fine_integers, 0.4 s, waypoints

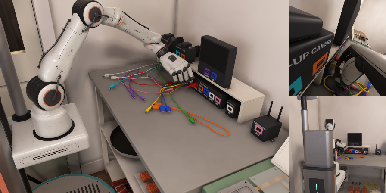R 752 30 892, 34 -14 -93, 13 -97 20, 0, tips 25 53 154, 26 78 156, 10 64 88, -14 62 79, -31 60 71. Base. Camera 55 -946 1504, 36 78 -51, 91 -42 -1
75162,2959,89191,29157,2369,5028,0,2510,5275,15443,2613,7751,15629,950,6404,8831,-1420,6168,7884,-3137,5953,7139,0,0,0

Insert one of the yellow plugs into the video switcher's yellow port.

75445,2835,89200,29164,2386,5062,0,2766,7184,14438,3012,5953,14432,948,6416,8769,-1448,6278,7784,-3075,6025,7162,1,1,1
